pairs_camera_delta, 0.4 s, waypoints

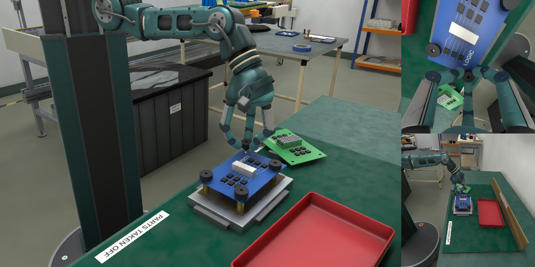R 97 17 704, 0 89 45, -71 -32 63, 19, tips 0 -17 151, 16 9 151, -16 9 151. Base. Camera 428, 0 -89 -46

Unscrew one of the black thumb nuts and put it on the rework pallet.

position x=-25 y=+4 z=-47 rotation rx=-0.1 ry=+11.7 rz=+5.9 grip=-14 thumb thumb_x=+0 thumb_y=+11 thumb_z=-5 index index_x=-15 index_y=-8 index_z=-8 middle middle_x=+13 middle_y=-8 middle_z=-7 | base forward=+0 left=+0 turn_left=+0.0
